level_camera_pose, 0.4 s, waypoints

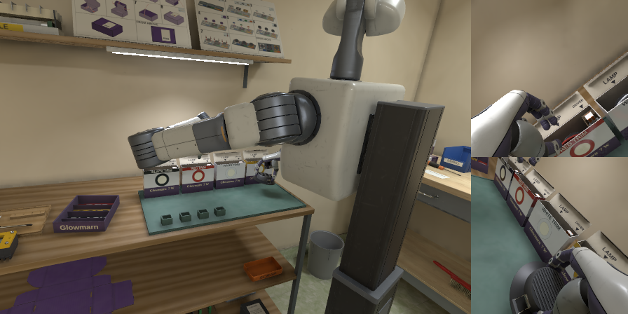R 177 472 1194, -15 99 -6, -86 -10 49, 64, tips 15 8 125, 24 87 125, 6 87 125, -10 42 56, -22 42 51. L -137 363 1136, -7 97 24, 34 25 -91, 21, tips 15 -29 125, 23 -64 125, 7 -64 125, -10 -40 64, -22 -40 58. Camera 564, 2 31 95, 100 -7 0
R544618548485599494414490549064t500500500i500500500m500500500r500500500l500500500 L466591534493597524534525409021t500500500i500500500m500500500r500500500l500500500

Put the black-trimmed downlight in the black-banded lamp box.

R531607538447579468418463544050t504544490i498476497m500477495r500500501 L477580525502597525494525403020m500500499r500500502l501501502
